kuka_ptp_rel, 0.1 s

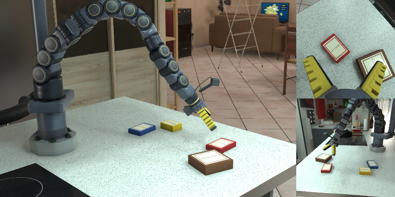R joints 17 18 -12 25 -41 -6 -132, 549 -49 1005, 61 3 -79, 4 -100 0, 88. Camera 422 -1361 1455, -6 96 -27, 100 5 -3

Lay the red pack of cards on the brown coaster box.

PTP_REL {A1 -0.45, A2 0.50, A3 1.91, A4 -0.46, A5 -7.69, A6 -0.31, A7 0.73}
GRIP(88.0)
